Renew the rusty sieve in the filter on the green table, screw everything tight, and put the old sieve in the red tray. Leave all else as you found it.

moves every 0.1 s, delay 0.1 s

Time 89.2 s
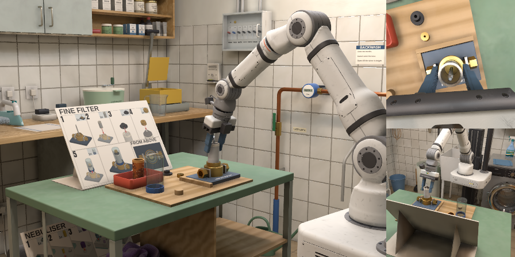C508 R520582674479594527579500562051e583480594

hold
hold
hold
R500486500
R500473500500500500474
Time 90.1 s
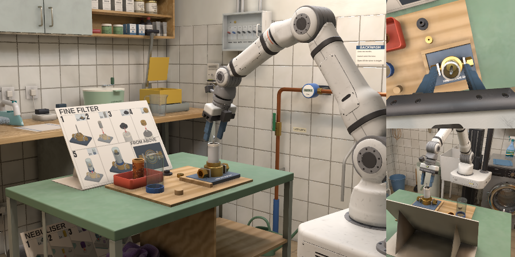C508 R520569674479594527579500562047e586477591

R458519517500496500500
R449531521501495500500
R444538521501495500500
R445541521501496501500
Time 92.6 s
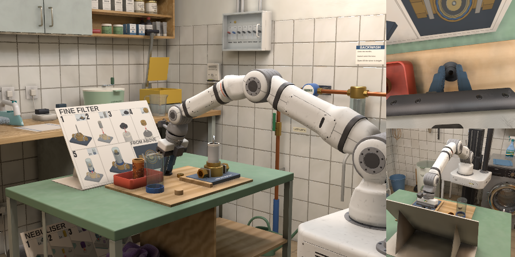C508 R478604689475594525571500571021e556520612

hold
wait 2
R502487500
R505472498
R515454494500501500500
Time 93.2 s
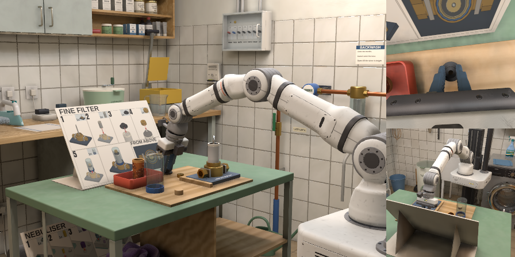C508 R478601689475594525571500571020e556519612

R527446489500502500500
R538443486500503500500
R545446483499503500500
R550452482499504499500
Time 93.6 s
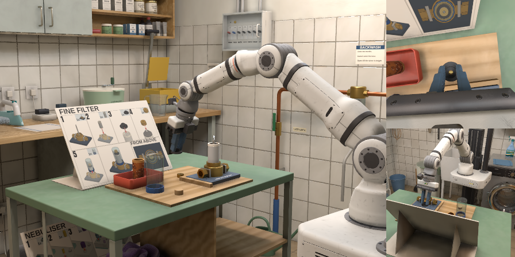C508 R490581685475593526573500568020e564502606

R553457480499504499500
R555463479500504499500
R553470480500504500500
R541483485499504500500
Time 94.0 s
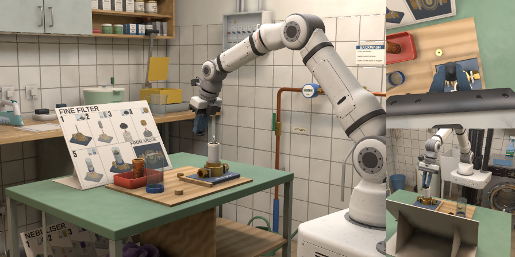C508 R511564677477593528576500565020e580482595

R527496490499503499500
R512503495
hold
R501500500
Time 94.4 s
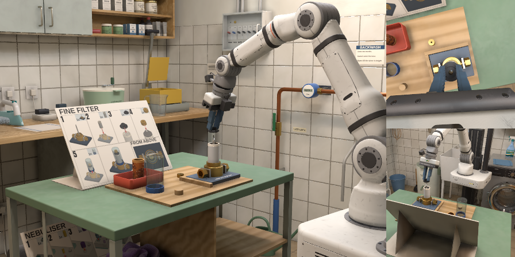C508 R520562674478594528578500562020e588475588

hold
hold
R500505500
R500510500
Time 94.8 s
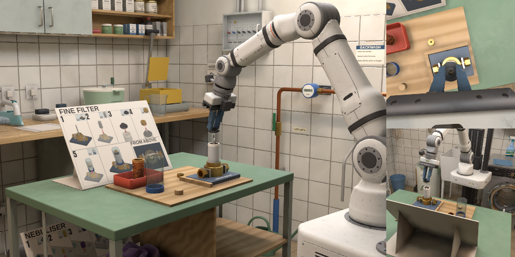C508 R520562674479594528578500562020e588475588

R500513500
R500512500
R500512500
R500512500
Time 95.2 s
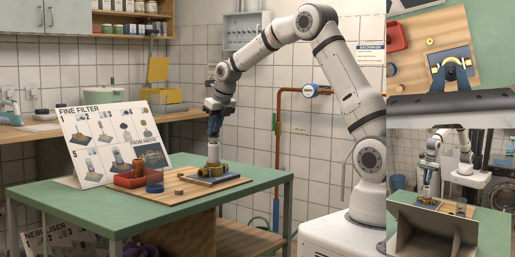C508 R520567674479594528578500562020e587476589

R500512500
R500511499500500501500
R500509500
R500506500
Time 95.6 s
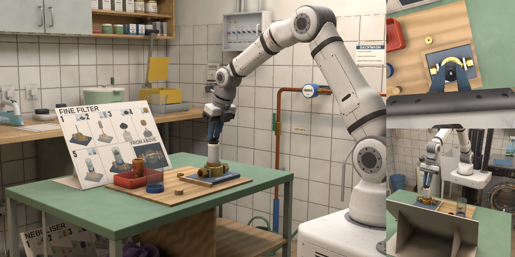C508 R520572674478594528578500562020e586477591

R500503500
hold
hold
R500501500500500500514
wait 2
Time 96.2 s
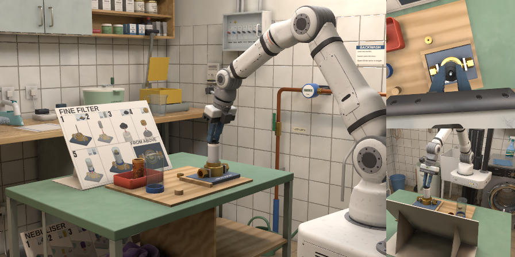C508 R520572674478593528578500562020e586477591

hold
hold
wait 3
R500488500499500499506
R499475500
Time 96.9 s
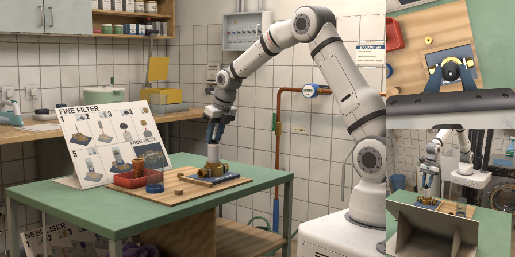C508 R520573674478593528578500562034e586477591

R492470502498499498500
R484478503495498496500
R471503508493497494500
R461526510492497493500
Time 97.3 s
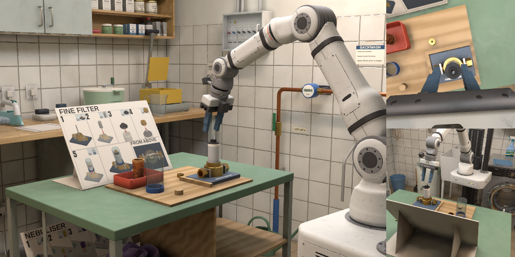C508 R517563674480595524578500563040e585478591

R457545510491496492500
R458553510490496491500
R463556509490496491500
R469555508491497492500
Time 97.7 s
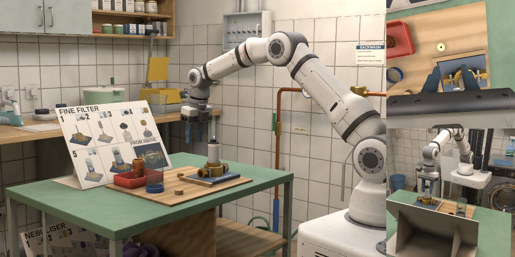C508 R501578678490599511574500567040e568497604

R479543505493498494500
R488529503496499496500
R495513501
hold
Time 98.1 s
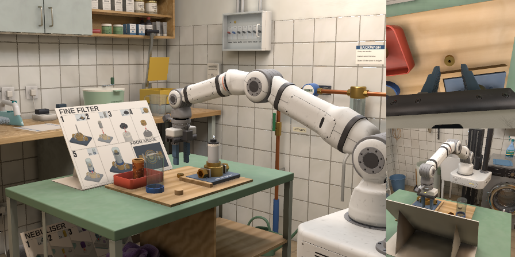C508 R492596680500600500572500570040e556522614

hold
hold
hold
hold
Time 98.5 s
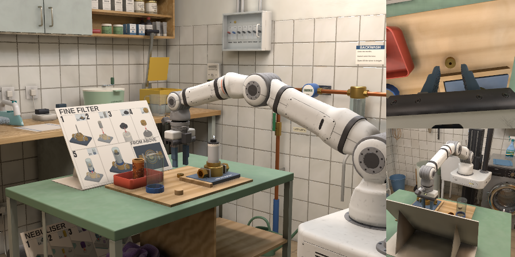C508 R492597680500600500572500570040e556523614

hold
R500499501
hold
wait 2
R500508499
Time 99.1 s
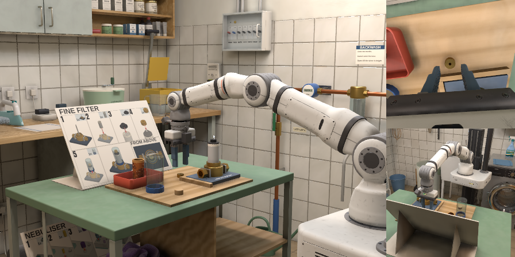C508 R492597680500600500572500570040e556523614

R500517498
R500523499499500500500
R500522500
R500516500
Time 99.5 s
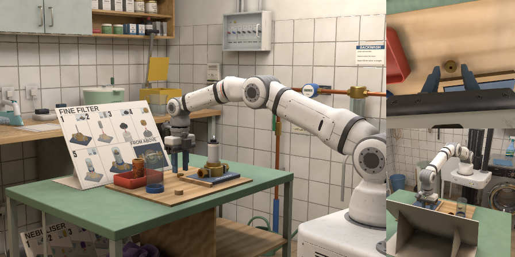C508 R492603680500600500572500570040e555525614

R500509500
hold
hold
hold
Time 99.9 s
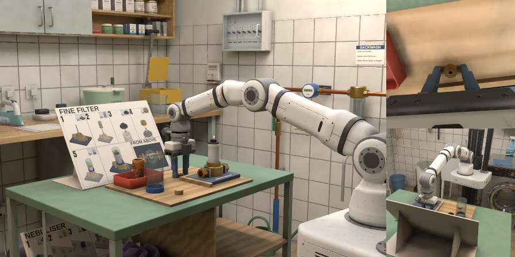C508 R492607680500600500572500570040e555527615

R500499499500500500460
hold
hold
R500500500
hold
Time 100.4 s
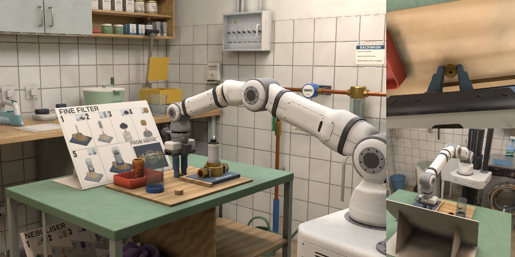C508 R492607680500600500572500570024e555527615

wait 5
R500501500
hold
hold
R501493500
R501484499500497500500
R503469499500480500500
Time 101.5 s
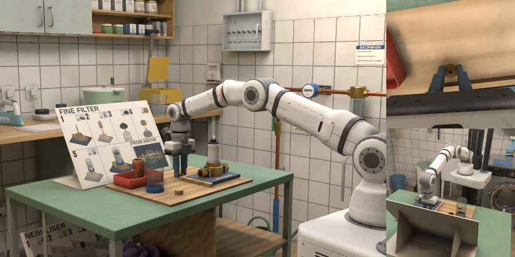C508 R492606680500600500572500570023e555527615

R506460498500460500500
R511453497500449500500
R515451496500447500500
R520451494500448500500
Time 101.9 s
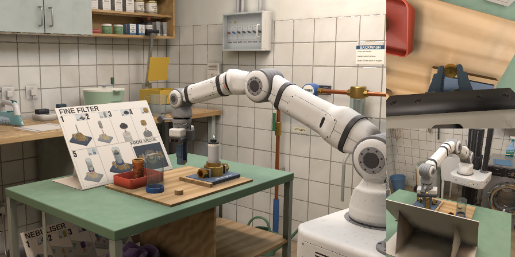C508 R494592679500600500534500594023e558518613

R524454493500448499500
R528456492499448499500
R531458492499448499500
R535463491499449499500
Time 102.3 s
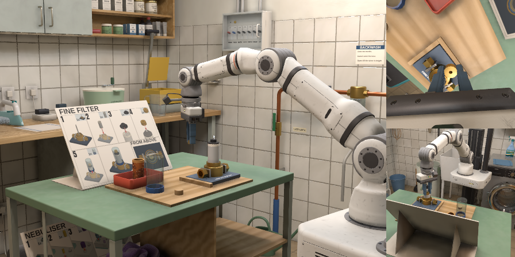C508 R503573677500600500464500593023e565503608

R536470490500449500500
R533483491500449500500
R527496493500449499500
R516506496499448499500
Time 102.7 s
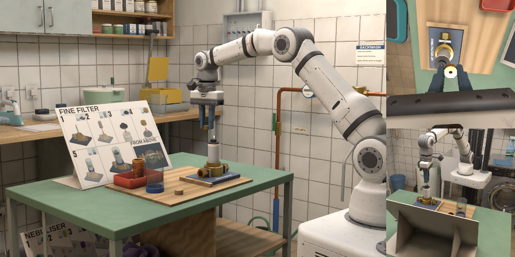C508 R517561673499600500412499547023e576489602

R508510498499450499500
R503507500500466500500
hold
R500499499
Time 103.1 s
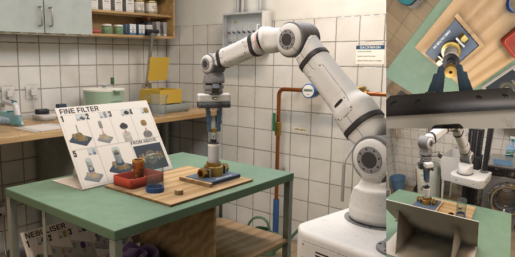C508 R521564673500600500401500485023e578487601

hold
hold
R500505500
R500510500
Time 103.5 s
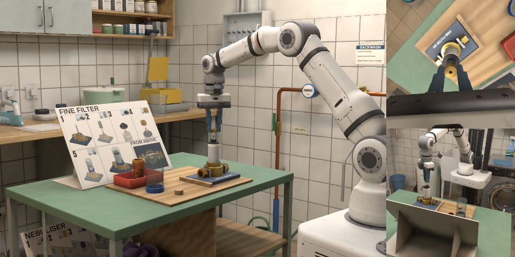C508 R521564672500600500401500483023e578487600

R500513500
R500511500
R500508500
R500506500
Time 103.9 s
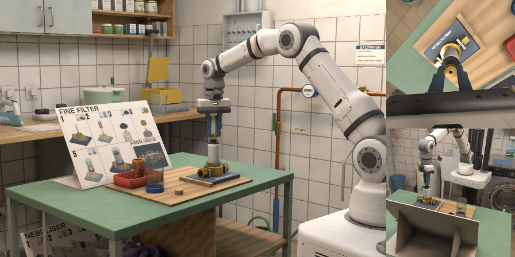C508 R521569672500600500401500484023e578487601

hold
hold
R500502500500524500500
R500501500500548500500
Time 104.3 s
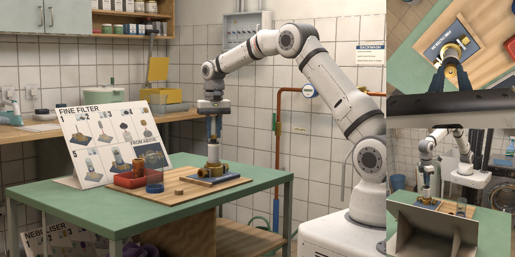C508 R521570672500600500401500485023e578488601

R500501500500562500500
R500501500500564500500
R500501500500565500500
R500501500501564500500
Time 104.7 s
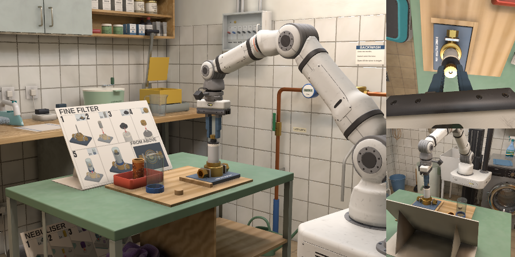C508 R521570672500600500423500564023e577488602

R500501500501564500500
R500501500501564500500
R500501500500564500500
R500501500501563500500
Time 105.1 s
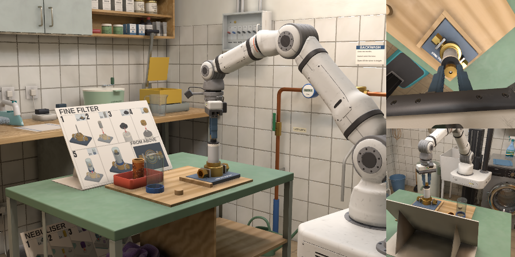C508 R521570673500600500501500600023e577488602

R500501500501563500500
R500501499501564501500
R500501499501564501500
R500501499500564500500
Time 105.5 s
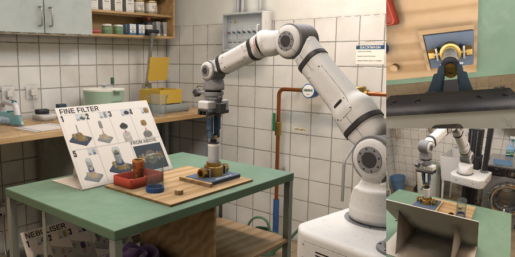C508 R521570673500600500577500563023e577488602

R500501499500564500500
R500501499500564500500
R500501499500563500500
R500501499500563500500
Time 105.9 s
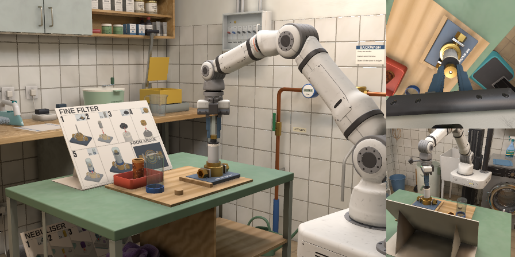C508 R521570673500600500598500480023e577488602

R500501499501564500500
R500501499501564500500
R500501499501564501500
R500501499501563501500
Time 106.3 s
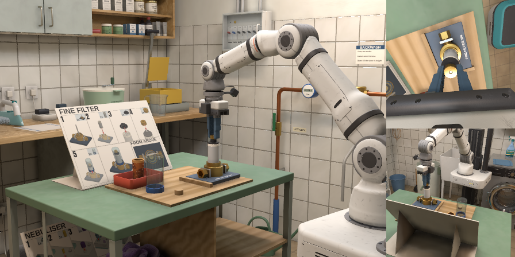C508 R521570673500600500547500412023e577488602

R500501499501563501500
R500501499500560500500
R500501499500540500500
hold
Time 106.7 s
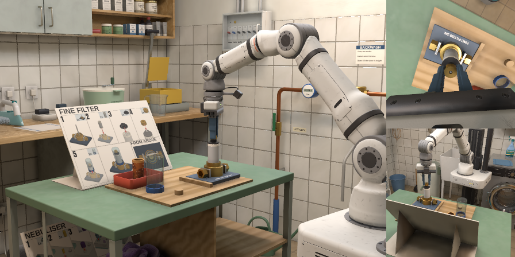C508 R521570672500600500466500406023e578488601

hold
R500501500500500500500
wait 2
R500501500500499500510
R500501500500499500509
hold
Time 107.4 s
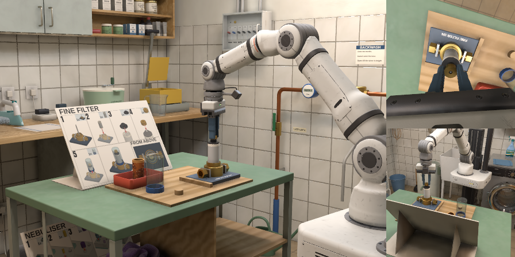C508 R521570672500600500460500408023e578488602

hold
hold
hold
R500500500500487500500
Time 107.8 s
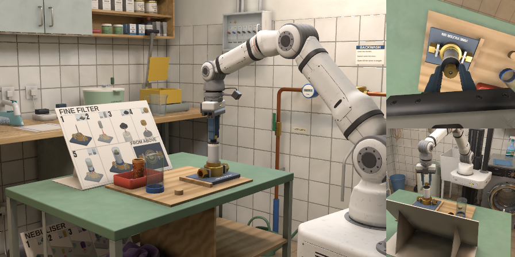C508 R521570672500600500460500408032e578488602

R500500500500464500500
R500500499500445500500
R500499499500437500500
R500499500499436500500
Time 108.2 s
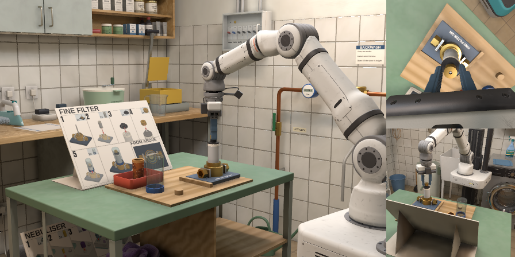C508 R521570672500600500512500401032e578488601

R500500500499436500500
R500500500500436500500
R500500500500436500500
R500499500500437499500
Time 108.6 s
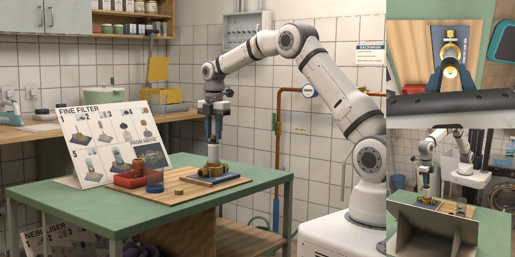C508 R521570672499600500585501447032e578488601

R500500500500437499500
R500500500499436500500
R500499500499436500500
R500500500500437500500
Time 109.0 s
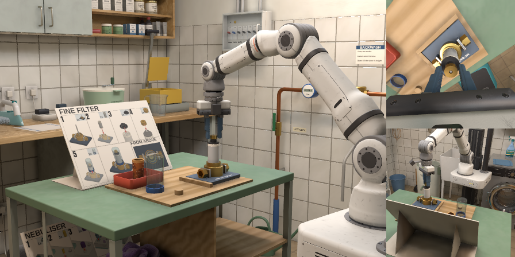C508 R521570672500600500595501532032e578488601

R500500499500437500500
R501499499500436499500
R500500501500436499500
R500500500500436500500
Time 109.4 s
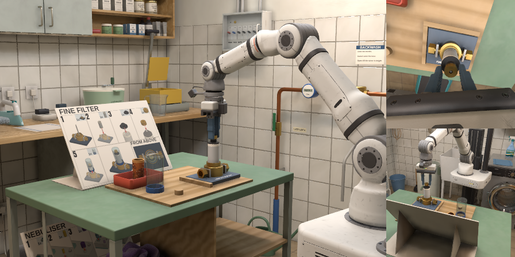C508 R521570672500600500536500593032e578488601

R500500500499437500500
R501499500499437500500
R500500500500436500500
R500500500500436500500
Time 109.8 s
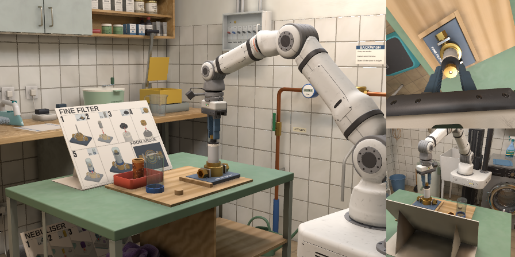C508 R521570673500600499451500587032e577488602

R500499499500436500500
R500500500500437499500
R500500500500437500500
R500500500500450500468
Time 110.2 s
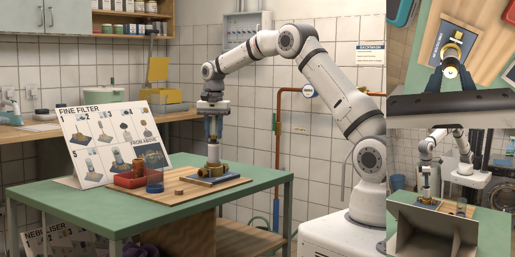C508 R521570672500600500402500518032e577488602

R500500500500473500500
R500500500500491500500
hold
hold
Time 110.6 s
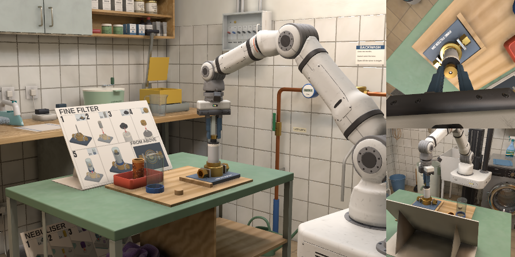C508 R521570672500600500402500483024e577488602

hold
R500499500500514500500
R500499500500537500500
R500500500500556500500
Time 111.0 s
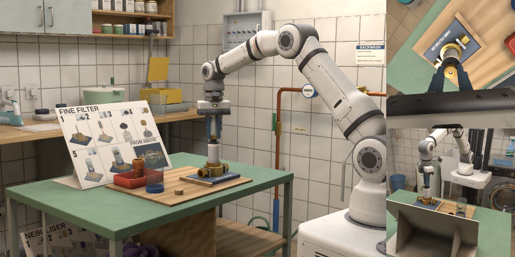C508 R521570672500600500400500495024e577488602

R500499500500562500500
R500499500501563500500
R500499500501564500500
R500500500501564500500
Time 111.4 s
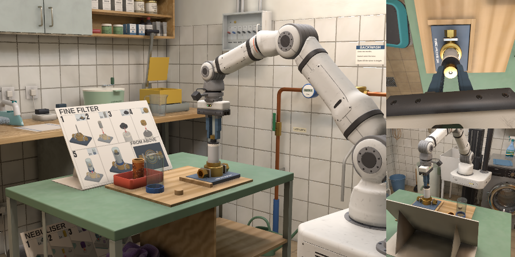C508 R521570672500600500430500572024e577488602

R500500500501564501500
R500500500501564501500
R500499500501564500500
R500499500500563500500
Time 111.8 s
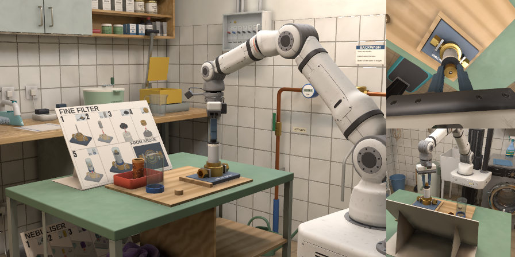C508 R521570673500600500512500599024e577488602

R500499499501563500500
R500499499501564500500
R500500499501564500500
R500500499501564500500
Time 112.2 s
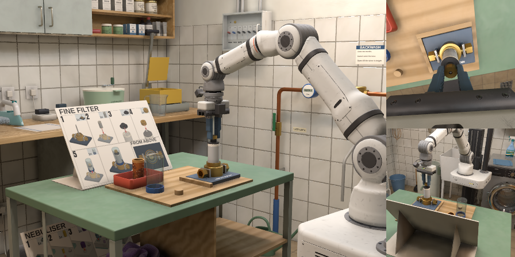C508 R521570673500600500584500554024e577488602

R500500499501563500500
R500500499500563500500
R500499499500564500500
R500499499501564500500
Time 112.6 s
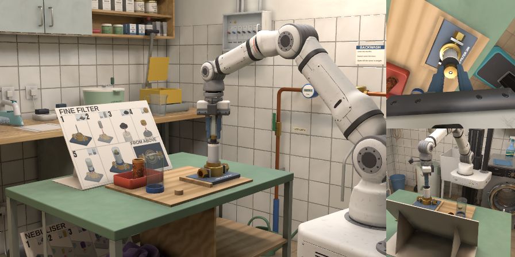C508 R521570673500600500595500470024e577488602

R500500499501564500500
R500500499501564501500
R500500499501564501500
R500500499501563501500
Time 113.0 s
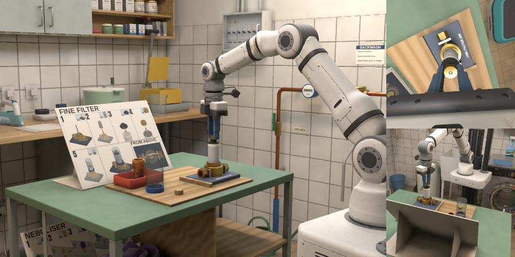C508 R521570673500600500537500407024e577488602

R500499499500563500500
R500499500500551500500
R500499500500527500500
R500499500500508500500
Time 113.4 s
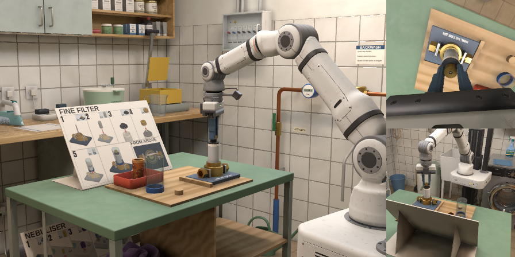C508 R521571673500600500463500407024e577488602

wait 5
R500498500
hold
hold
R500498500500500500510
R500498500500500500508
hold
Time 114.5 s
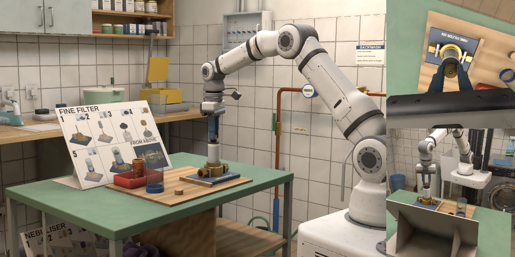C508 R521570673500600500461500408025e577488602

hold
R500501499500487500500
R500501499500464500500
R500500499500445500500
